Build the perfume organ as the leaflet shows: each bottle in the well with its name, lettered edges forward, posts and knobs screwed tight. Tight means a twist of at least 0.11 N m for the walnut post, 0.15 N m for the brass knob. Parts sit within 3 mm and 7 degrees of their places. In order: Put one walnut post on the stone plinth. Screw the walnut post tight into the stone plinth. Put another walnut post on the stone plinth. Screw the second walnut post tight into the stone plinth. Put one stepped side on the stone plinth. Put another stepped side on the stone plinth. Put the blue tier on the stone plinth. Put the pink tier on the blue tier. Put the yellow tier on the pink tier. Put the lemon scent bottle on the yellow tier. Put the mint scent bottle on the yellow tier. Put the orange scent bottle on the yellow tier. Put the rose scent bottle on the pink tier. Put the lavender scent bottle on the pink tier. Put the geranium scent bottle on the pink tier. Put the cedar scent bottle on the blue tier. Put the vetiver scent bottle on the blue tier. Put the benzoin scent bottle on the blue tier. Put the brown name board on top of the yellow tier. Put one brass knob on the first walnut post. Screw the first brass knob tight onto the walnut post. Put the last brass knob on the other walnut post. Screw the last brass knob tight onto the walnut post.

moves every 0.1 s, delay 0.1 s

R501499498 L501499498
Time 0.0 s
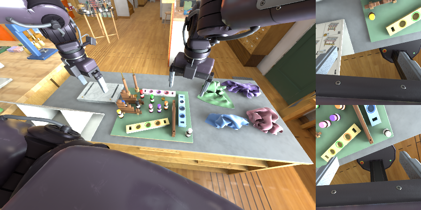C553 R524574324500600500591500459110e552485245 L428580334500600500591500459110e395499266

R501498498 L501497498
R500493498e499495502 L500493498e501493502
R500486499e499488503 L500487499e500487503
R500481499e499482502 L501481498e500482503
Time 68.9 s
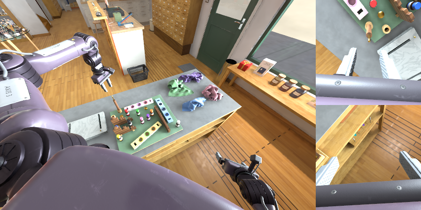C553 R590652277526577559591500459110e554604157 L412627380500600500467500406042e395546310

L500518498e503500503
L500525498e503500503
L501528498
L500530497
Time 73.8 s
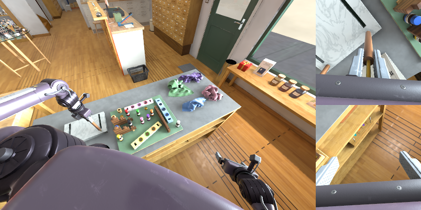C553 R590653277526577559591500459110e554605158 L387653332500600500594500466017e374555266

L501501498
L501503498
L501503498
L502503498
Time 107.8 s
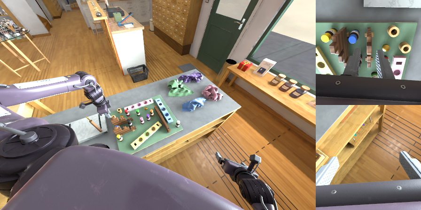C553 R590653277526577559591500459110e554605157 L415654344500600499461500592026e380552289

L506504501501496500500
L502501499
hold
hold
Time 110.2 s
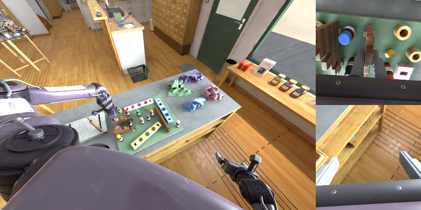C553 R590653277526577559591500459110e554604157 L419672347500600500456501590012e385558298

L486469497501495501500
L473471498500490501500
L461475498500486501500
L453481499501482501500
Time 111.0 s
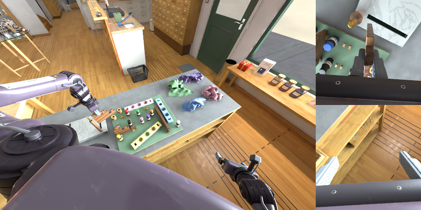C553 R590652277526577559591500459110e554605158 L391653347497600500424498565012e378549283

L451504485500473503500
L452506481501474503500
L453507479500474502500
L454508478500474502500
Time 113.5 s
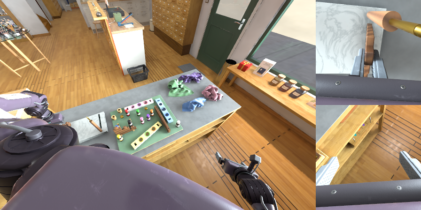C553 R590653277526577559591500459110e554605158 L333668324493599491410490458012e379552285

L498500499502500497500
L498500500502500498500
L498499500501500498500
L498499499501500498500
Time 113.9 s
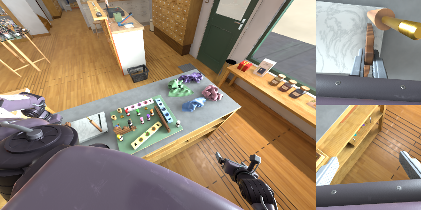C553 R590653277526577559591500459110e554605158 L332669324498600493410495458012e379553286

L498501499502500498500
L499502498
L500502498503500500500
L501503497504500501500
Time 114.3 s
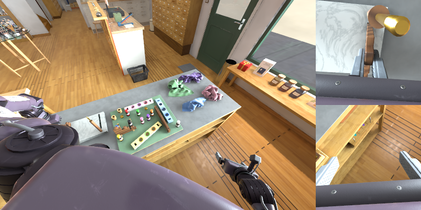C553 R590653277526577559591500459110e554605158 L331670324501600494409498458012e379554287

L501503497
L500504497503500500500
L501504497503499500500
L501503497
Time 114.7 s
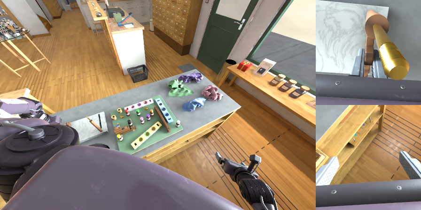C553 R590653277526577559591500459110e554605158 L331672323500600499409500457012e378553285

L501503497501500501500
hold
hold
L501501498
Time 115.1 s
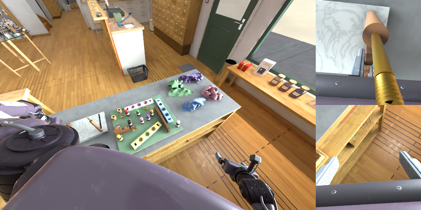C553 R590653277526577559591500459110e554605158 L331673322499600501410500457012e378552284

hold
L500499499
hold
hold
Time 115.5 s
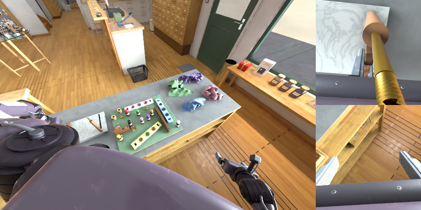C553 R590653277526577559591500459110e554605158 L331673322500600501410500457012e378552284

hold
L501498499500500500500
hold
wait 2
L501499499500500500511
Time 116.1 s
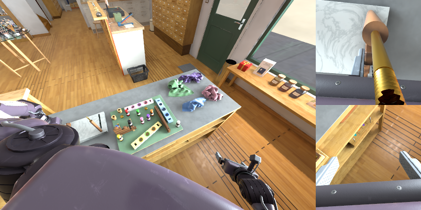C553 R590653277526577559591500459110e554605158 L331673322500600501410500457012e378553284

hold
hold
hold
hold
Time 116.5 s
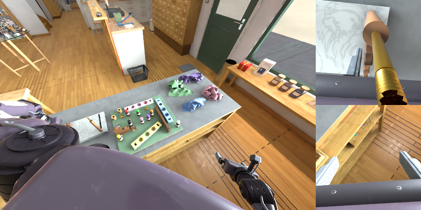C553 R590653277526577559591500459110e554605158 L331673322500600501410500457023e378553284

L501492498
L501482498
L501472498
L502465498500501500503
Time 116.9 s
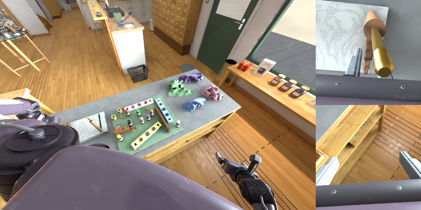C553 R590653277526577559591500459110e554605158 L332668322500600501410500457023e377551282

L508468498500503500500
L517476497500507500500
L530485497500513500500
L543493496500518500500
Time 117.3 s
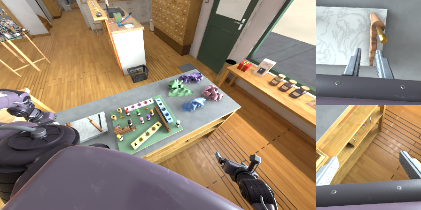C553 R590653277526577559591500459110e554605158 L337656322499600501406500465026e375543273

L551496495500521500500e499489483
L553496495500522500500e500490486
L553496496500523499500e501491491
L553496495499523499500e501492494
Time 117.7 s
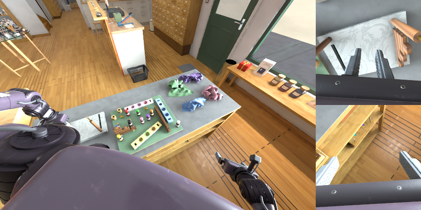C553 R590653277526577559591500459110e554605158 L359654320499600501400499497026e375537265

L553495496500523500500e501495496
L552495497500523500500e501497500
L553495499499523500500e500501504
L553495502500523499500
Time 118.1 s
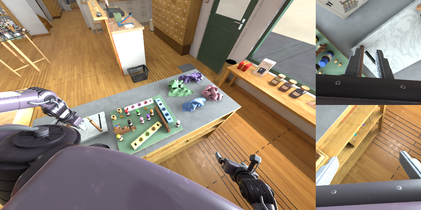C553 R590653277526577559591500459110e554605158 L382652319499600500405499532026e375534263

L553497504500524499500
L552500506499524500500
L552503508499524500500
L551505510500524500500
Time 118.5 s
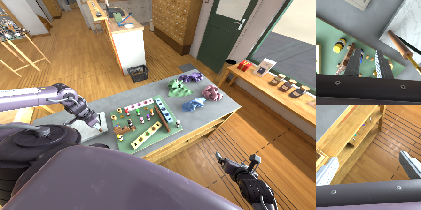C553 R590653277526577559591500459110e554605158 L405652322500600500424500565026e375537270

L546506510500522500500
L539507509500519500500
L530506506500514500500
L521504504500510500500
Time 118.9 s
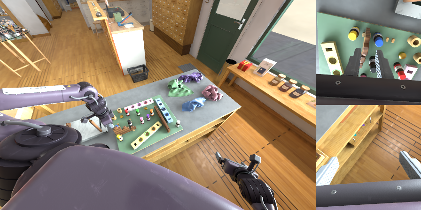C553 R590653277526577559591500459110e554605158 L424655327500600500448500585026e377546283

L511502502501506500500
hold
L501499498
hold
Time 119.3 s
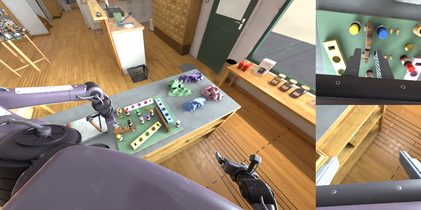C553 R590653277526577559591500459110e554605158 L428656328500600500455500589026e379550287

hold
L501507499
L502518500500501500500
L501527500
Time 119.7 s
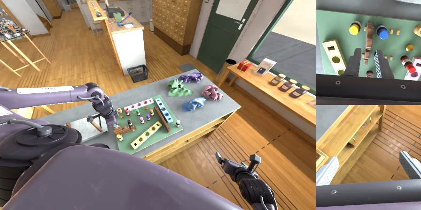C553 R590653277526577559591500459110e554605158 L428659328500600500455500589026e379550288

L501531500
L501528499500500499500
L500521498
L500512498
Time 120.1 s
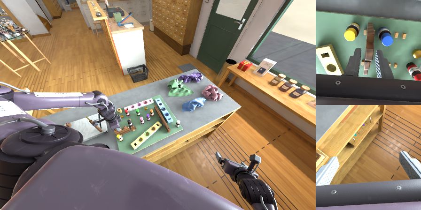C553 R590653277526577559591500459110e554605157 L428671328500600499455501589026e382556292

hold
hold
L500499499500500500474
hold
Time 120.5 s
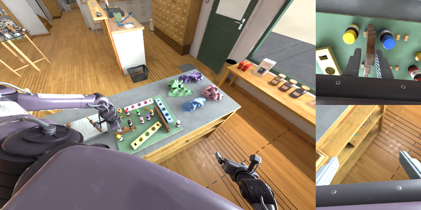C553 R590653277526577559591500459110e554605158 L428674328500600500455501589026e382557293

hold
hold
hold
hold
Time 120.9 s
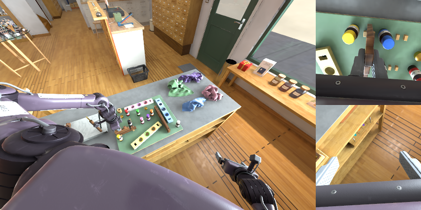C553 R590653277526577559591500459110e554605157 L428674328500600500455501589012e382557293

hold
L501499499
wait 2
L501489499
L501477499
L500466498500499500500
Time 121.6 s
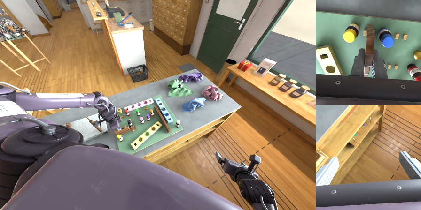C553 R590653277526577559591500459110e554605157 L428671328501600499455501589012e382556292

L498460497500497501500
L495460497501493501500
L490464499501488501500
L484474504500483501500
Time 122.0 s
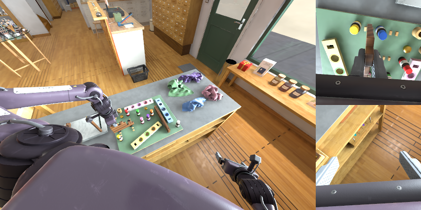C553 R590653277526577559591500459110e554604158 L427654328500600501448499586012e379549287

L479485509500479502500e496497491
L473493517500475502500
L468498523501473502500
L466502523501473503500
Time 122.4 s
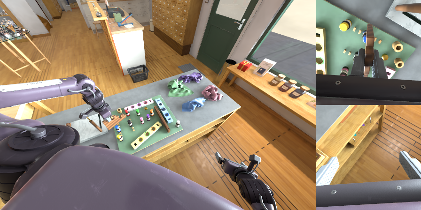C553 R590653277526577559591500459110e554605158 L416649334497600500422498563012e377547282

L467503524501473503500
L468505523500473502500
L468508520500473502500
L470512515500474503500
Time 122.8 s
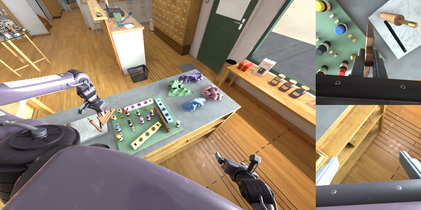C553 R590653277526577559591500459110e554605158 L403651343494600498405495530012e378549285

L472514510499474503500
L474516505499473502500
L477517500500474502500
L481517496500478502500
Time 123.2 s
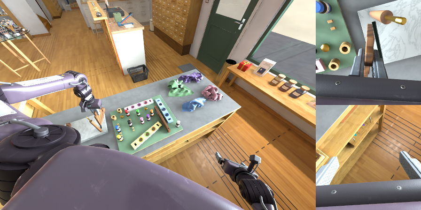C553 R590653277526577559591500459110e554604157 L389659348493599493402492484012e381552290

L485514495499482502500
L490510495499487501500
L494507496500491500500
L497503497
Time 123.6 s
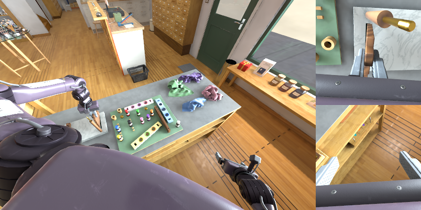C553 R590653277526577559591500459110e554604157 L383665347493599490408489462012e382555293

hold
L501498498500500501500
hold
hold
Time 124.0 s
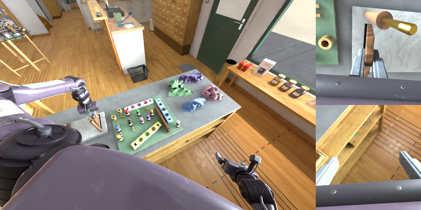C553 R590653277526577559591500459110e554604157 L382666347493599490410489458012e382555293

hold
L501501500
L502503500501500499500
L502504499
L501504498
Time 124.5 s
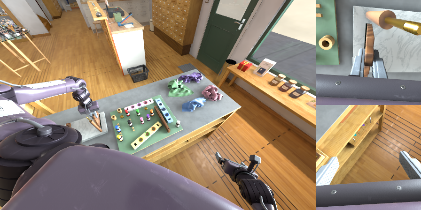C553 R590653277526577559591500459110e554605157 L383667347493599490410490458012e382556293

L502503499
L503501500
L501500500500500499500
L499500499501500497500
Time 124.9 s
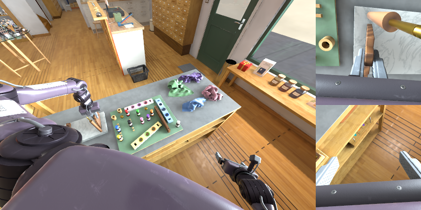C553 R590653277526577559591500459110e554604157 L383669347493599491410490458012e383556294

L498501499502500497500
L498501499501500497500
L498500499501500497500
L498500499502501497500
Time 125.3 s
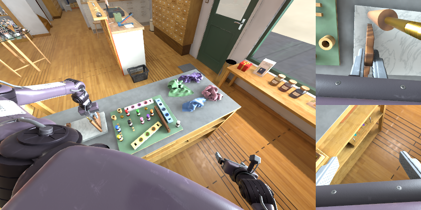C553 R590653277526577559591500459110e554605158 L382669347497600492410494457012e382556293

L498500499502500498500
L498500499502500498500
L499501499502500499500
L500503498503500500500
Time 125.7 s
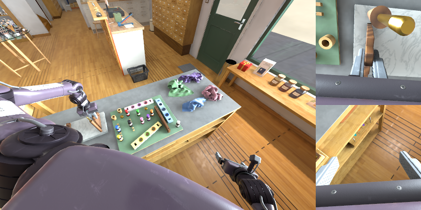C553 R590653277526577559591500459110e554605158 L381670347501600494410498457012e382555292

L501504498503500501500
L501504498503500500500
L501504497503500500500
L501503497503500500500
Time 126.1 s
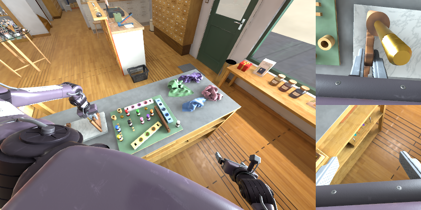C553 R590653277526577559591500459110e554605158 L381672347500600497409499458012e381554291

L501503497502500501500
L501503497
L501502498501500500500
hold
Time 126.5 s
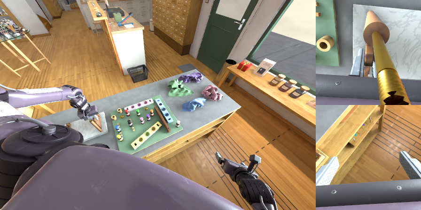C553 R590653277526577559591500459110e554605158 L381674346500600500409500458012e381554290

hold
L501500499500500500511
hold
hold
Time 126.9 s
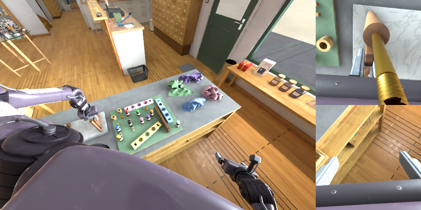C553 R590653277526577559591500459110e554605158 L381674346500600500410500457012e381554290

hold
hold
L500499498
L500497498
L500487498
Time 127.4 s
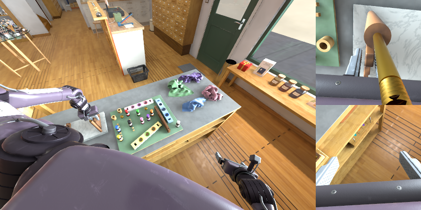C553 R590653277526577559591500459110e554605157 L381674346500600500409500458023e381554290

L501475499
L501467499
L504465499500500500535
L513470502
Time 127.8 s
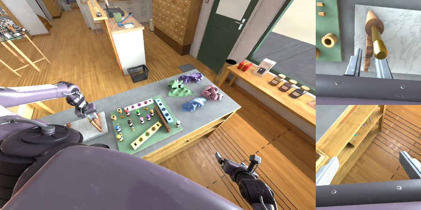C553 R590653277526577559591500459110e554605157 L381665345500600501409500457023e379549286

L523476506
L535483510
L545488513
L550490514
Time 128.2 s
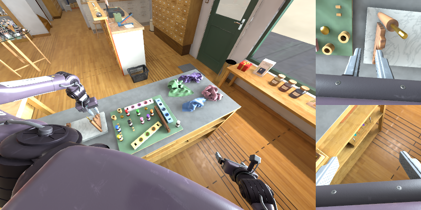C553 R590653277526577559591500459110e554605158 L391654349500600501410500457032e379548285

L551490513
L551489513
L550488513
L550489513
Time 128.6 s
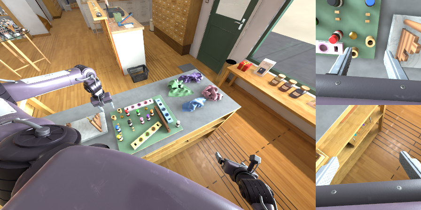C553 R590653277526577559591500459110e554605157 L413650355500600501410500457058e382554294

L550489514e522513530
L550489514e525511530
L550489514e528509530
L550491512e531503530
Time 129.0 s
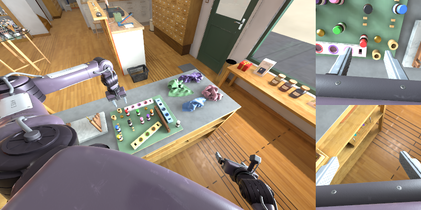C553 R590653277526577559591500459110e554604157 L435645362500600501409500457058e391560306

L550490513e534493531
L550490513e537490530
L550491513500500500500e540494527
L551494513e545491526
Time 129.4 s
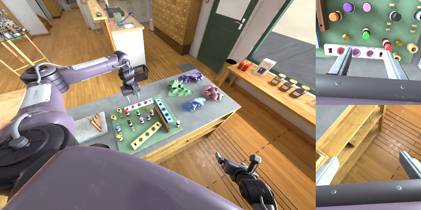C553 R590653277526577559591500459110e554604157 L457641368500600500410500457058e406559319

L551497513e547485523
L551498513e550482521
Re501504501 L550500513e554484516
L550501513e557485511
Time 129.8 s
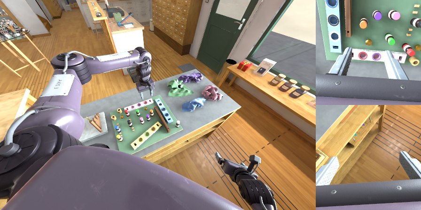C553 R590653277526577559591500459110e553604157 L480640375500600500410500457058e426553329

L548502513e559489506
L542503512e555499501
L535503509
L525503506500501500500
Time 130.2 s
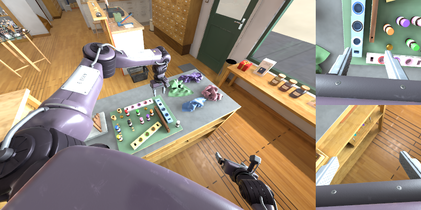C553 R589653277526577559591500459110e553604157 L500641381500600500410500457058e450549332

L516502504
L507501501
hold
hold
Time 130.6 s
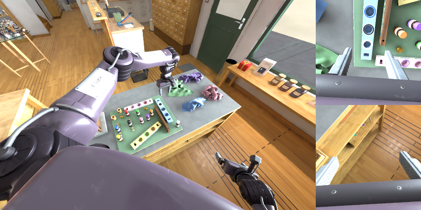C553 R589653277526577559591500459110e553604157 L509642383499600500409499458058e462551330

hold
hold
hold
L498500499
hold
